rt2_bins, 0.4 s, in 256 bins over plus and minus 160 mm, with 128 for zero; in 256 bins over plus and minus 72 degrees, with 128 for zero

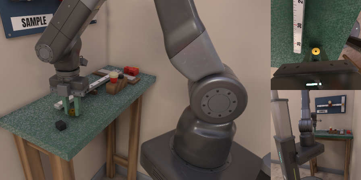R 390 248 873, 0 0 -100, -71 -70 1, 26. Base. Camera -177 396 1241, 73 -51 -45, -55 -83 5

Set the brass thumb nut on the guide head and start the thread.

0 143 109 179 128 128 157 220 128 128 128
